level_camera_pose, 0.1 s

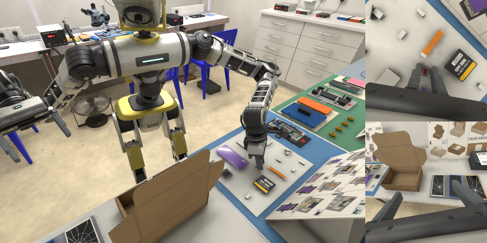R -350 358 364, 65 52 -55, -62 -5 -78, 110. L 290 583 489, 29 95 -14, -43 -1 -91, 21. Base. Camera 609, 0 62 79, 100 0 0
R412590341565552445438495422110 L572646372529595486457499409021 B500500500

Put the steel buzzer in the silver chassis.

L572647372
